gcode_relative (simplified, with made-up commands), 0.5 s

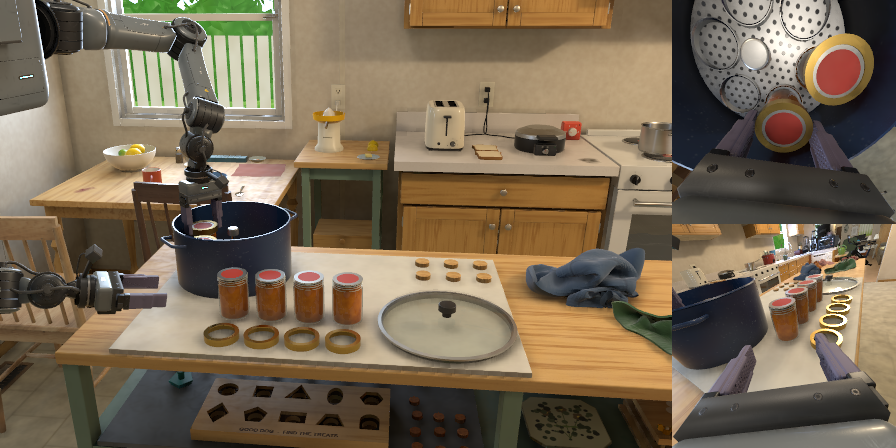R 353 17 104, 76 61 -21, 63 -78 0, 84. L 313 334 133, 0 0 -100, -59 -81 0, 72. Base. Camera 985 -994 665, -22 91 -34, 97 23 0

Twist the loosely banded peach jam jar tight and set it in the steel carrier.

T2 G91 G1 X-0.1 Y-0.3 Z-11.5 A0.0 B0.0 C0.0 S82.4
